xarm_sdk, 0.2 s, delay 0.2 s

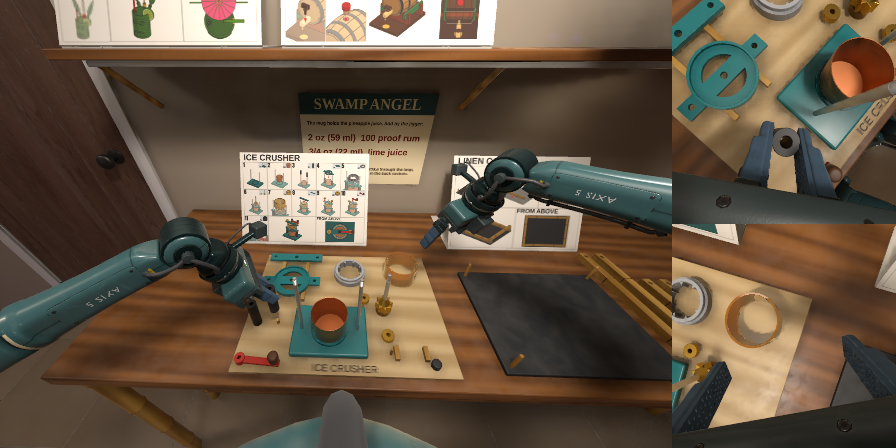R 558 -245 184, 30 18 -94, 49 -87 -1, 105. L 428 148 128, 24 -41 -88, -87 -49 0, 20. Base. Camera 116 2 551, 80 2 -61, 2 -100 0
right.set_servo_cartesian([558.4, -245.0, 184.1, -179.2, -20.5, 29.1])
right.set_gripper_position(811)
left.set_servo_cartesian([428.1, 147.8, 128.3, -179.7, -28.0, -60.5])
left.set_gripper_position(156)
base.move(0.0, 0.0, 0.0)

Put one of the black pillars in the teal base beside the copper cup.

right.set_servo_cartesian([558.3, -245.1, 184.2, -179.2, -20.5, 29.1])
left.set_servo_cartesian([428.8, 147.3, 224.9, -179.8, -27.9, -60.5])
left.set_gripper_position(11)
base.move(-0.1, 0.0, 0.0)
